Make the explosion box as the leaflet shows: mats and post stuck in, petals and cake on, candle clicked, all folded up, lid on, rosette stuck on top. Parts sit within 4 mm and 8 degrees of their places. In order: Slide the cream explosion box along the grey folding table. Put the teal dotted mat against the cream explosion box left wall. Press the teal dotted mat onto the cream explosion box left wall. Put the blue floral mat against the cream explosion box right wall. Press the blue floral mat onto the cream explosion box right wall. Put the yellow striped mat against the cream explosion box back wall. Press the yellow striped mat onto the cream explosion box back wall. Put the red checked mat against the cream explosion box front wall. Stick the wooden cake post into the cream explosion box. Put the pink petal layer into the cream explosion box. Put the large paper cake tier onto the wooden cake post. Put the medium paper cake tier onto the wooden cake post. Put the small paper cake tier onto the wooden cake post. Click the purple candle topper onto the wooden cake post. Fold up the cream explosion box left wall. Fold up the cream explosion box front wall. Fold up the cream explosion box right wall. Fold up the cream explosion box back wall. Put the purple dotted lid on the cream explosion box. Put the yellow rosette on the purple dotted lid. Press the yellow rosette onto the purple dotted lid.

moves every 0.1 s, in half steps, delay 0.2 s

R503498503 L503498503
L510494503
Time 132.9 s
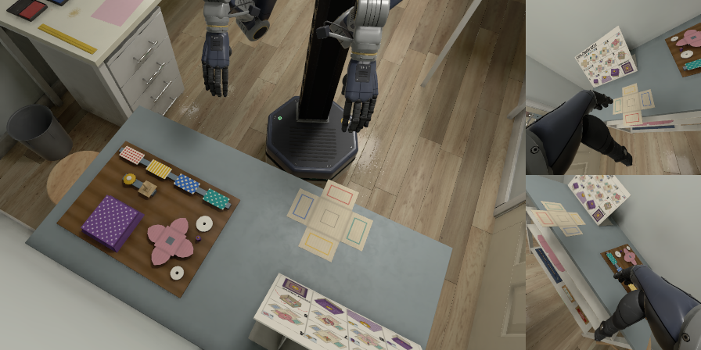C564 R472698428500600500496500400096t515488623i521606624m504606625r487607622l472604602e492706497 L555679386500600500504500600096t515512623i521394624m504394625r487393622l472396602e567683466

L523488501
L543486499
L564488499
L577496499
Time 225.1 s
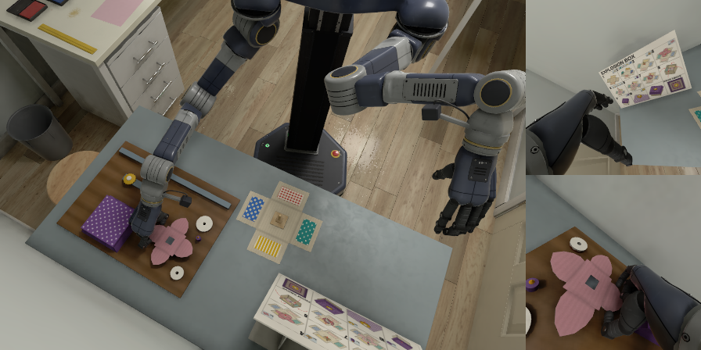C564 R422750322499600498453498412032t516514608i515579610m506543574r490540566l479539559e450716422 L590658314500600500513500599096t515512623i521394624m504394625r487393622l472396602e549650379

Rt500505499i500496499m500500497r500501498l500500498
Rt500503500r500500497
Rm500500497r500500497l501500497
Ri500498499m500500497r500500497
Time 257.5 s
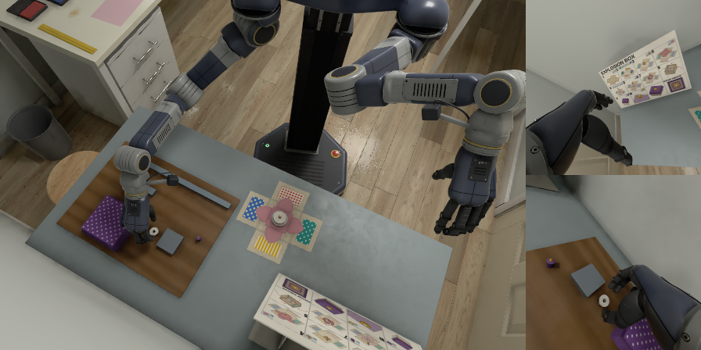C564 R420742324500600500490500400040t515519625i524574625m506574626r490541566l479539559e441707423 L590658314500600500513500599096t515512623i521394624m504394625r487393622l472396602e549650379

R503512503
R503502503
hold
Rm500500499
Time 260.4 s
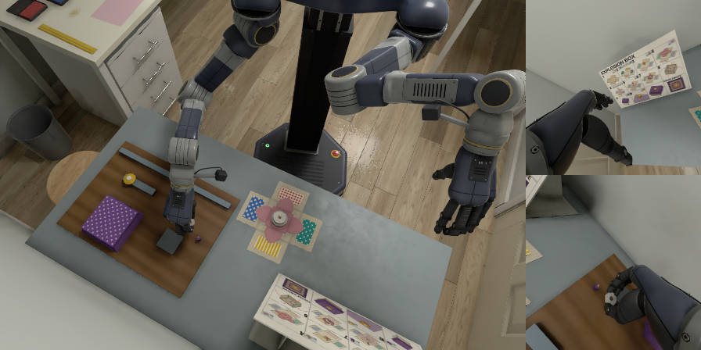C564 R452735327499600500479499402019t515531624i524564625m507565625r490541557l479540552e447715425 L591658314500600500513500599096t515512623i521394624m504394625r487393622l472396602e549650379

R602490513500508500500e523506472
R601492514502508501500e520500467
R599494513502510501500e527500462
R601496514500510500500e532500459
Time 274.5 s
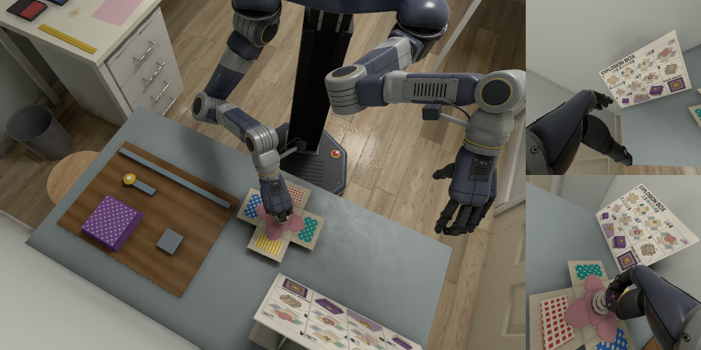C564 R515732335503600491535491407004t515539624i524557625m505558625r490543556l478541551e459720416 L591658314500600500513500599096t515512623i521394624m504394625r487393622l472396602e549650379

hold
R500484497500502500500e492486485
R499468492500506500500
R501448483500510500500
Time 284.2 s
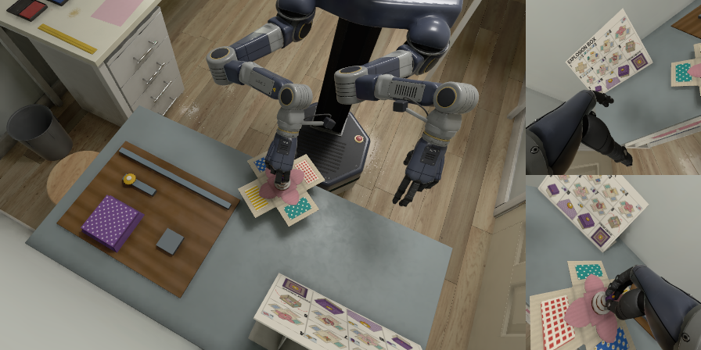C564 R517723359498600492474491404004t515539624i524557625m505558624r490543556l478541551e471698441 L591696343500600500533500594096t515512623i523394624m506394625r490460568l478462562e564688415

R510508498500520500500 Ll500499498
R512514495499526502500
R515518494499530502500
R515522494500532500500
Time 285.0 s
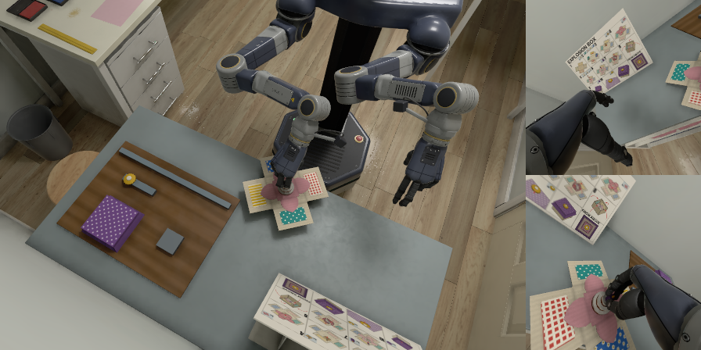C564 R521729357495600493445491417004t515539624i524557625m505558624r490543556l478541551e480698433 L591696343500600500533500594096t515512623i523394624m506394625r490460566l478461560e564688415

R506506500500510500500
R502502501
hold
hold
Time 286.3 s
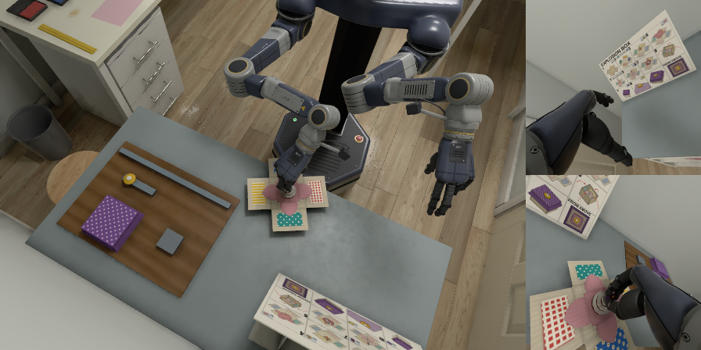C564 R522732356494600494433491426004t515539624i524557625m505558624r490543556l478541551e484698430 L603679328505597477512522597096t515512623i523394624m506394625r490460566l478461560e570688407

L573346438434462494500e578516438
L563348443434468494500e589514441
L551358449437476491500e593512448
L539376454440484491500e598514455
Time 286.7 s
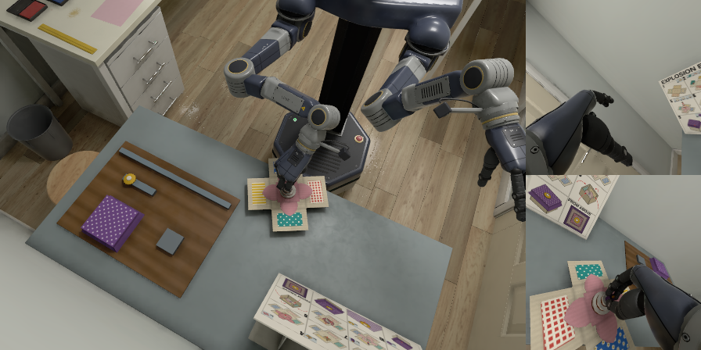C564 R522732356494600494433491426004t515539624i524557625m505558624r490543556l478541551e484698430 L620647312521578441487562577096t515512623i523394624m506394625r490460566l478461560e584690395

L529400456445492490500e596514463
L525426455455498491500e596514473
L520450454462502492500e591508479
L520470457470504493500e584510487
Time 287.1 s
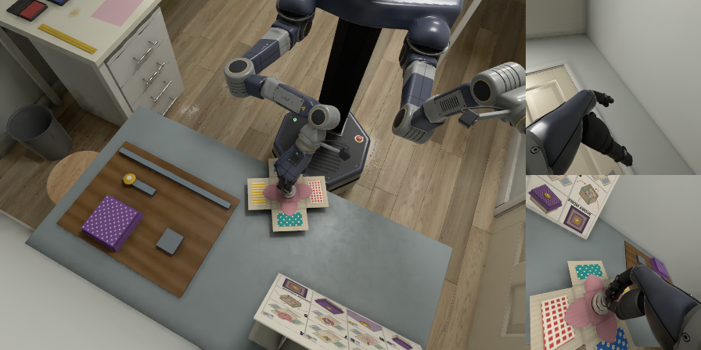C564 R522732356494600494433491426004t515539624i524557625m505558624r490543556l478541551e484698430 L628621300533546418485589544096t515512623i523394624m506394625r490460566l478461560e605691385

L521486463478506495500e569506493
L520496470485506496500e557506498
L515502479490504497500e545504499
R500498503 L512502489
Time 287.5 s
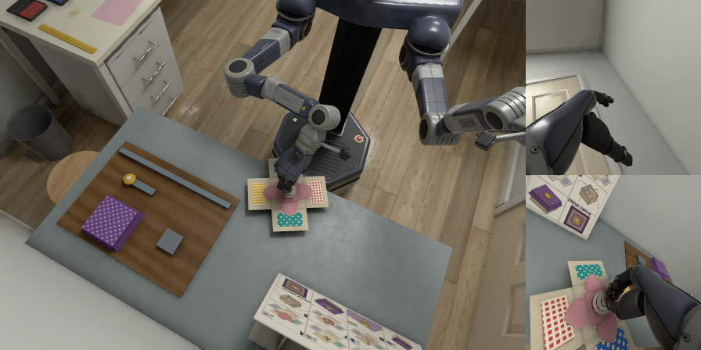C564 R522732356494600494433491426004t515539624i524557625m505558624r490543556l478541551e484698430 L633614290532528410490596527096t515512623i523394624m506394625r490460566l478461560e623693382

L504500498497502500500
hold
L499496504
hold
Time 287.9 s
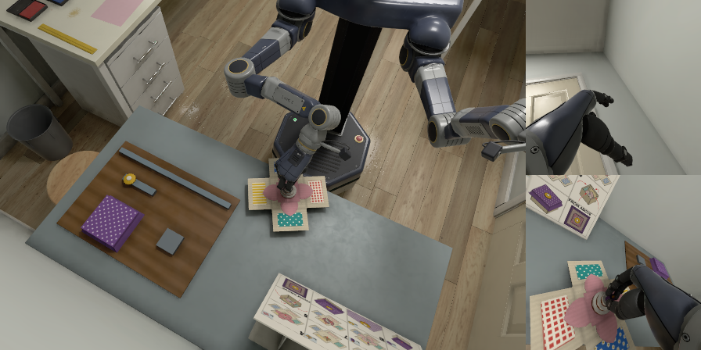C564 R523732356494600494433491426004t515539624i524557625m505558624r490543556l478541551e484698430 L635615288531525408492597523096t515512623i523394624m506394625r490460566l478461560e629693382

hold
hold
hold
L496496507
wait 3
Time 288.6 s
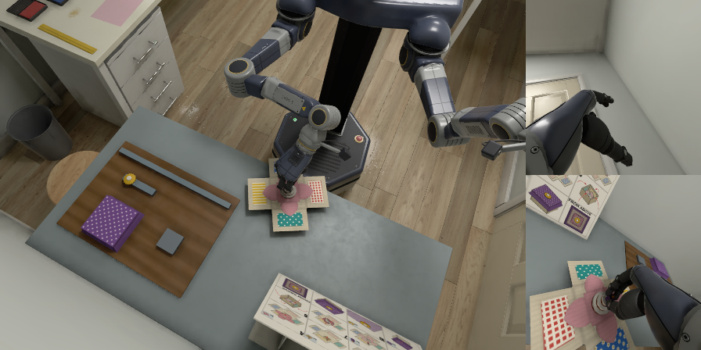C564 R523732356494600494433491426004t515539624i524557625m505558624r490543556l478541551e484698430 L635615288531525408492597523096t515512623i523394624m506394625r490460566l478461560e629693382

hold
L499500502
L494502498497504497500e506504500
L484508491493508496500e523512501
L477518483490514497500e534520503
L470532477490520497500e540528505
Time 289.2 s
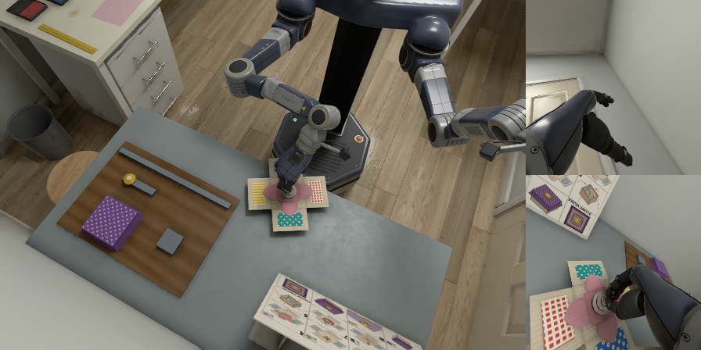C564 R522732356494600494433491426004t515539624i524557625m505558624r490543556l478541551e484698430 L633615287530523407493597522096t515512623i523394624m506394625r490460566l478461560e629694382

L465550470493526496500e547530506
L457570467494532498500e552534510
L455594467498538499500e558540515
L456618468505544504500e564540520
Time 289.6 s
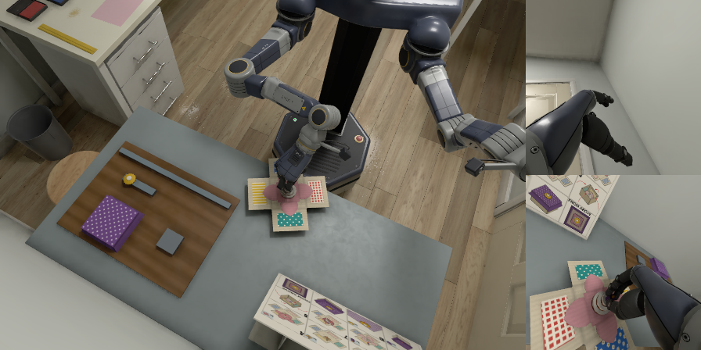C564 R522732356494600494433491426004t515539624i524557625m505558624r490543556l478541551e484698430 L626624281515516402499599516096t515512623i523394624m506394625r490460566l478461560e638699383

L461636472511546509500e562538523
L469648481517546511500e559538529
L474652494521544515500e555534531
L482648503524540518500
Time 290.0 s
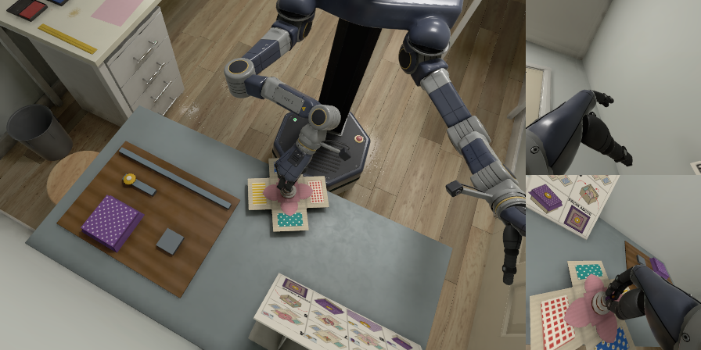C564 R523732356494600494433491426004t515539624i524557625m505558624r490543556l478541551e484698430 L615651274483520404501598521096t515512623i523394624m506394625r490460566l478461560e652708387

L488636511526534519500
L494616516524528518500
L496590517520522514500
L498560514514514512500
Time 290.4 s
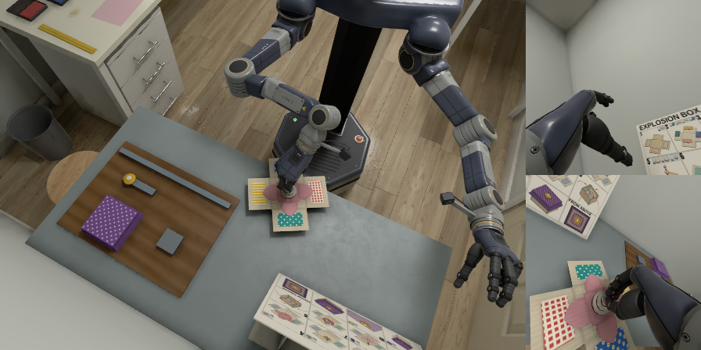C564 R523732356494600494433491426004t515539624i524557625m505558624r490543556l478541551e484698430 L611683275454532417495592538096t515512623i523394624m506394625r490460566l478461560e662716393

L498530509508508506500
L498508506
hold
hold
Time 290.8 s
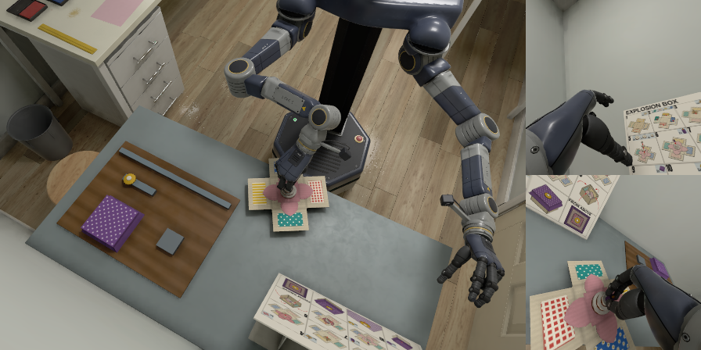C564 R523732356494600494433491426004t515539624i524557625m505558624r490543556l478541551e484698430 L610695277444535425493588546096t515512623i523394624m506394625r490460566l478461560e667719397

hold
hold
L495498503
L470494511498508499500
L417486527498524496500
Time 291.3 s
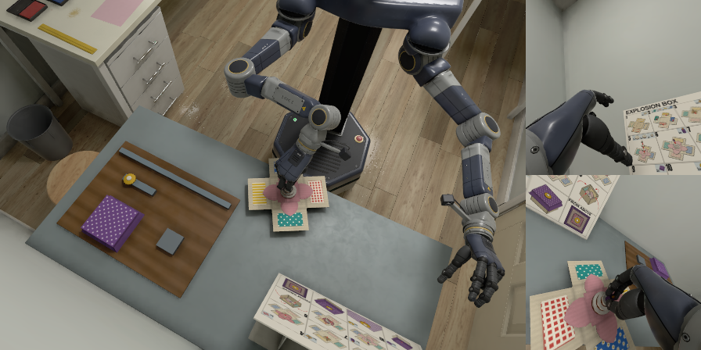C564 R523732356494600494433491426004t515539624i524557625m505558624r490543556l478541551e484698430 L611695277444535425493588546096t515512623i523394624m506394625r490460566l478461560e667718397

L357482552498544493500
L313488583502560491500
L295502613507570488500e460436466
L303518635513574482500e453432469
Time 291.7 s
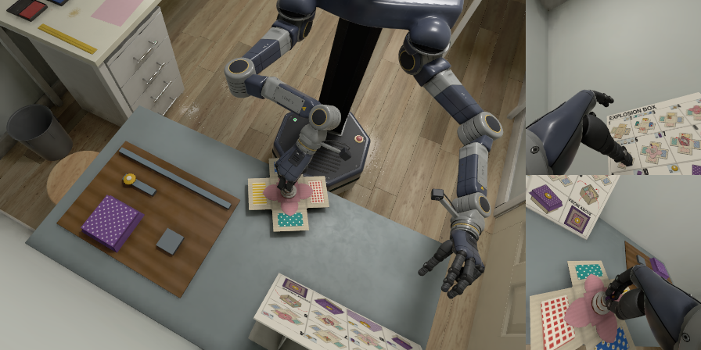C564 R523732356494600494433491426004t515539624i524557625m505558624r490543556l478541551e484698430 L593693283432536436504589546096t515512623i523394624m506394625r490460566l478461560e665713394

L332536644519570477500e454430477
L374542637522560474500
L416538612519548477500
L452528575514532483500
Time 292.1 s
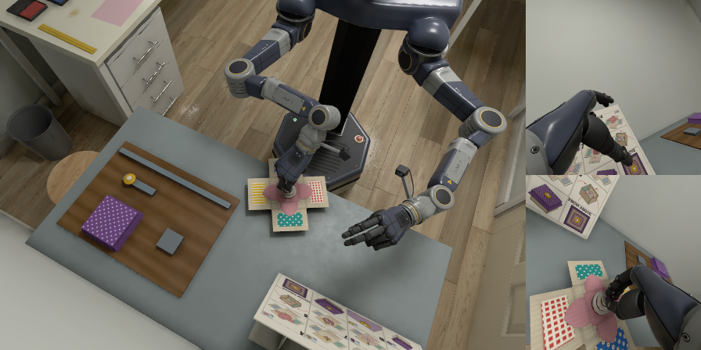C564 R522732356494600494433491426004t515539624i524557625m505558624r490543556l478541551e484698430 L550698312415550482539582543096t515512623i523394624m506394625r490460566l478461560e656698388

L482514537508514491500
L497504513
hold
hold
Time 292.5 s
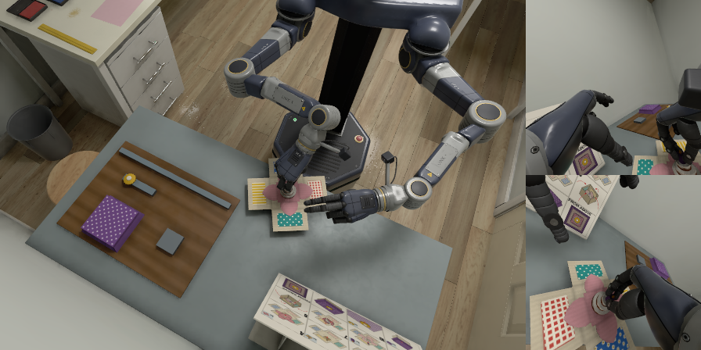C564 R522732356494600494433491426004t515539624i524557625m505558624r490543556l478541551e484698430 L538705330421561508559571539096t515512623i523394624m506394625r490460566l478461560e651690387

hold
hold
hold
L500500500
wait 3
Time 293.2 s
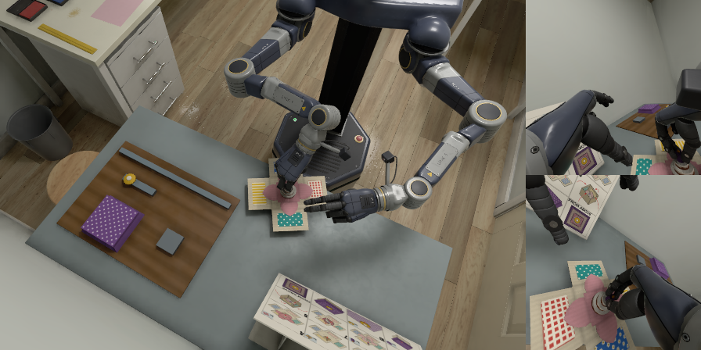C564 R522732356494600494433491426004t515539624i524557625m505558624r490543556l478541551e484698430 L538705330421561508559571539096t515512623i523394624m506394625r490460566l478461560e651690387

L500512503t500492501i500511501m500508500
L499528504t500488501i500515501m500512500
L499552504500502500500t500488501i501513500m500512500
L499570504t500488500i501511500m500512500
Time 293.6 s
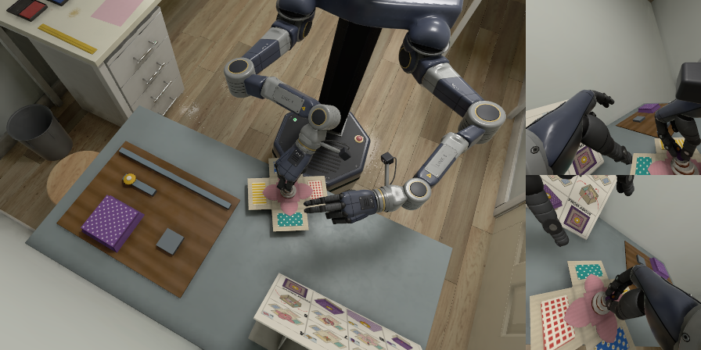C564 R522732356494600494433491426004t515539624i524557625m505558624r490543556l478541551e484698430 L538707330421561508559571539093t515508624i523402626m506398625r490460566l478461560e651691386

L499582504t500487500i500512500m500512500
L499584504t500488500i500513500m500512500
L497576503t500488500i500512500m500512500
L497562503t500489500i500512500m500512500
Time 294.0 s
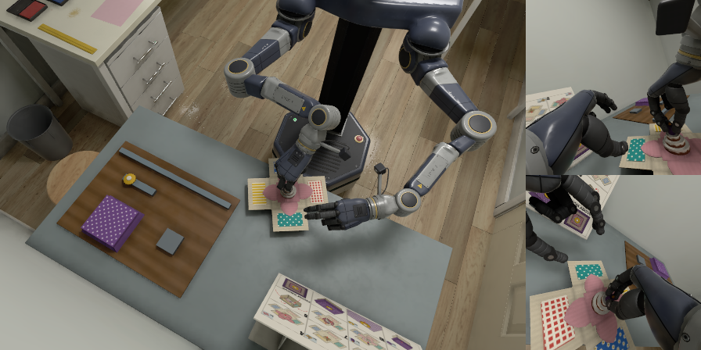C564 R522732356494600494433491426004t515539624i524557625m505558624r490543556l478541551e484698430 L538723331421561509559571539060t515492624i524418625m506414625r490460566l478461560e651701386

L499546504t500490500i500505500m500512500
L500530503t500492500i500504500m500505500
L502514501t500497500m500504500
Lt500501500i500501500m500501500
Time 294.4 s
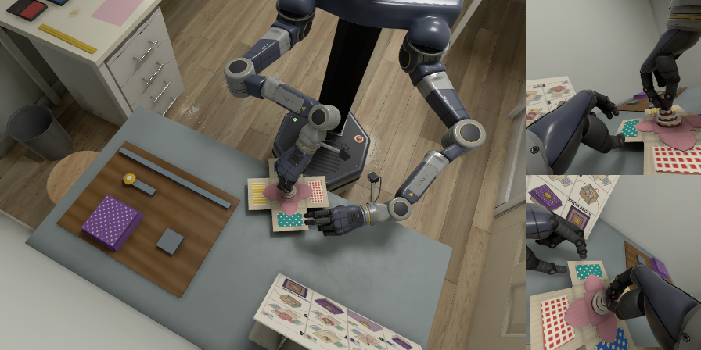C564 R522732356494600494433491426004t515539624i524557625m505558624r490543556l478541551e484698430 L538736331421561509559571538034t515479624i524430625m506429625r490460566l478461560e649711386

Lt500496499i500504499m500505499l500500499
Lt500498500i500501500m500501500
L500500503t500494499i500502499m500502499
R499502504497500500500 L500512503t500500501i500499500m500498500l501500500
R498504506496500499500 L502526501t500501500
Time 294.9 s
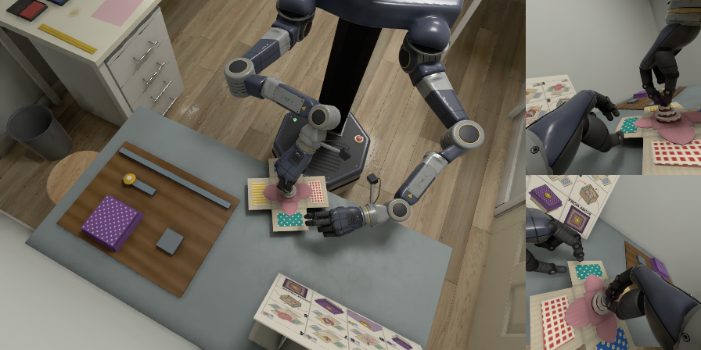C564 R522732356494600494433491426004t515539624i524557625m505558624r490543556l478541551e484698430 L538737331421561509559571538027t515475624i524433625m506433625r490460566l478461559e649712386

R498506506494500498500 L500536500
R498506506491500498500 L495540496498498499500
R499506507491500498500 L484526491
R499506507494500498500 L475508487
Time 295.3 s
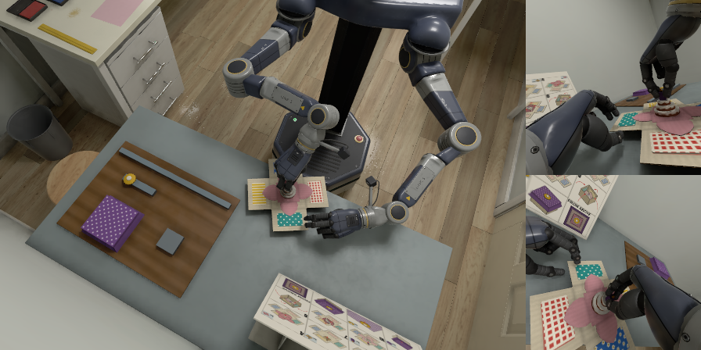C564 R522733356495599491433490426004t515539624i524557625m505558624r490543556l478541551e483699431 L538742330421561509559571538028t515474624i524432625m506431625r490460566l479461559e648716387

R497508503 L473500485
R499512502 L478500486
R500514503 L487498494
R500512503
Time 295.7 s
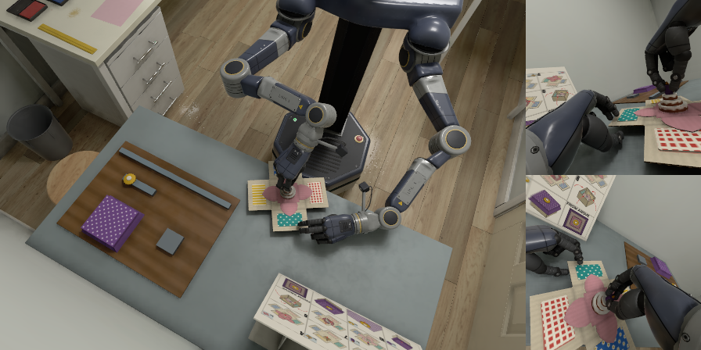C564 R522735357496599487433487427004t515539624i524557625m505558624r490543556l478541551e481701432 L534746327422561508559571539028t515475624i524432625m506431625r490460566l479461559e641718386

R500508500502500501500
R501506498504500501500
R501508498506500500500
R500508497508500499500
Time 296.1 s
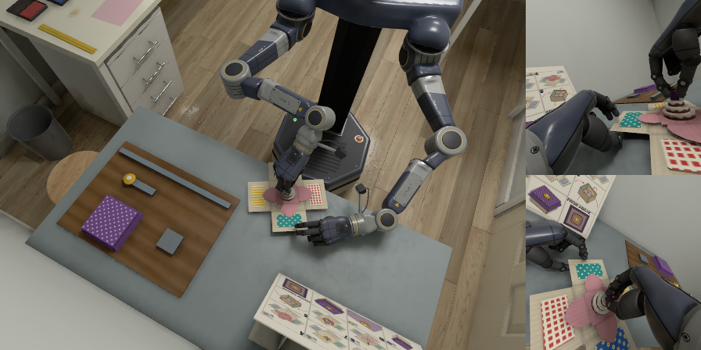C564 R522738357496599487433488427004t515539624i524557625m505558624r490543556l478541551e481703432 L532746326422561508559571539028t515475624i524432625m506431625r490460566l479461559e639718385

R501508498508500499500
R501508498507500501500 L500496503
L500484506
L499472510
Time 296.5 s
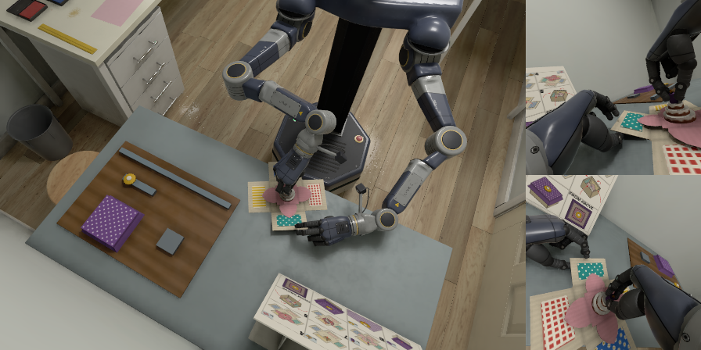C564 R522739356496600492433492426004t515539624i524557625m505558624r490543556l478541551e483703431 L532746326422561508559571539028t515475624i524432625m506431625r490460566l479461559e639718385

L499466517
L499464526
L499466533t500498500
L497472537
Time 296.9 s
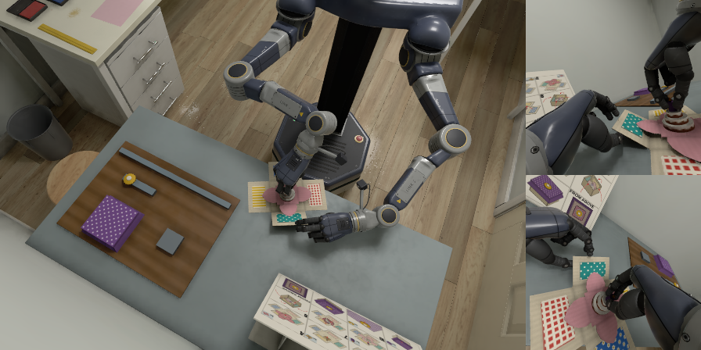C564 R522739356495600494433492426004t515539624i524557625m505558624r490543556l478541551e484703430 L532741328422561508559571539029t515476624i524432625m506431625r490460566l479461559e642715385

L496480541e523484504
L497486544
L498492540t502499501
L499500533
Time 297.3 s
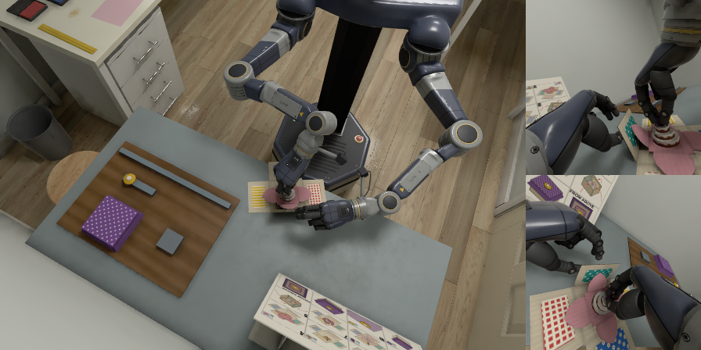C564 R522739356495600494433492426004t515539624i524557625m505558624r490543556l478541551e484703430 L532736336422562508559571538028t514475624i524432625m506431625r490460566l479461559e648711386

L499502520
L499500504
L500498484
L500498469t501501499
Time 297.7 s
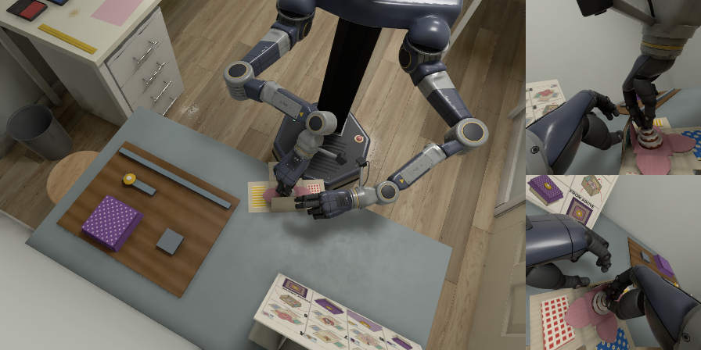C564 R522739356495600494433492426004t515539624i524557625m505558624r490543556l478541551e484703430 L531735343421561508559571539027t515474625i524432625m506431625r490460566l479461559e652712387

L503506456
L506516450t500502499
L516516453
L529508462
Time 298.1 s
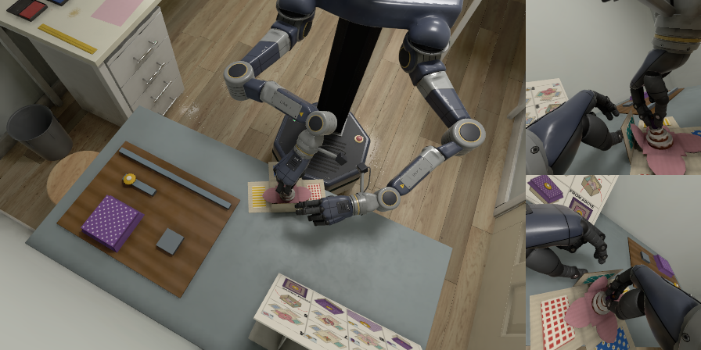C564 R522739356495600494433492426004t515539624i524557625m505558624r490543556l478541551e484703430 L531735336422562508559571538027t516474624i524432625m506431625r490460566l479461559e648711386

L546496473t499500500
L555486484500496500500
L542488509500486500500
L523494532500474500500
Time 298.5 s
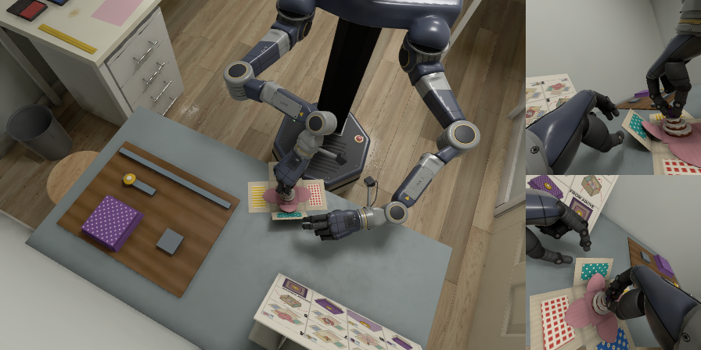C564 R522739356495600494433492426004t515539624i524556625m505558624r490543556l478541551e484703430 L538737328421561508559571539028t515475624i524432625m506431625r490460566l479461559e646712385

L511500549500468500500
L506500558500468500500
L502500559500468500500
L504502558500468500500
